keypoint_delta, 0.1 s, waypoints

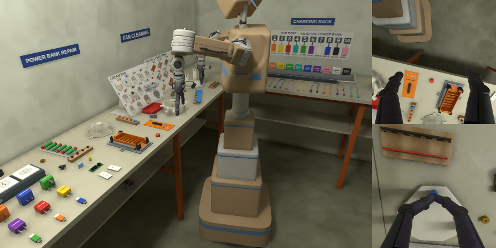R 110 689 2160, 0 100 0, -39 0 -92, 0, tips 0 -5 145, 0 6 146. L -51 538 1248, -1 100 0, -20 0 -98, 126, tips 0 75 146, 0 -74 147. Base. Camera 1587, -2 46 89, 100 4 0

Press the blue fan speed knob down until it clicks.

R501507498499501501499501501t500529481i500459468 L500500499499501502502500501 B500500500
